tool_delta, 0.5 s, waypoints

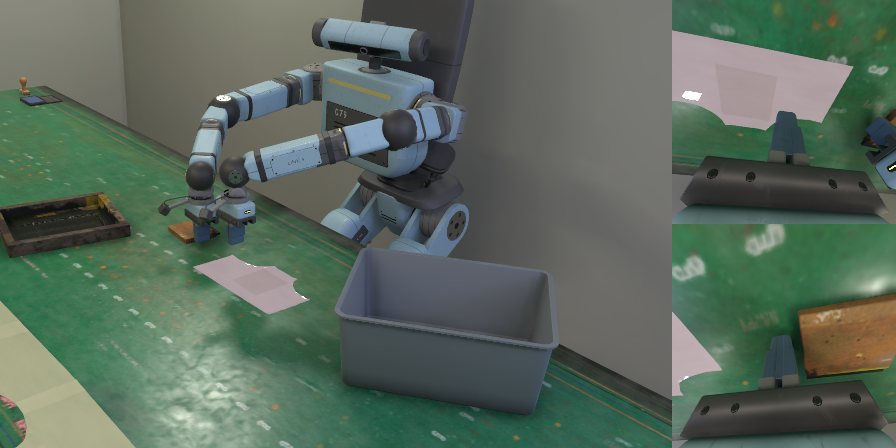R -323 872 1861, 0 100 0, -61 0 79, 0. L -211 794 1693, 0 100 0, -68 0 73, 0. Camera 896, 2 40 92, 100 -5 0

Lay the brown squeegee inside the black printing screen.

R480597507500500479501 L500501500
